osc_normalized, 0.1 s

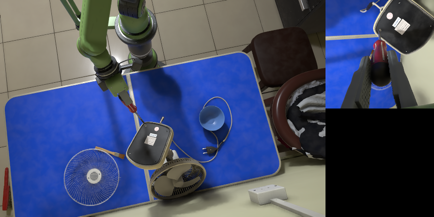R 340 -17 390, 41 25 -87, 79 38 48, 24. Camera 525 87 1193, -19 1 -98, 4 100 0

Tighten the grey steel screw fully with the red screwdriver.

[0.010, 0.002, -0.007, 0.070, 0.053, -0.150, 1.00]
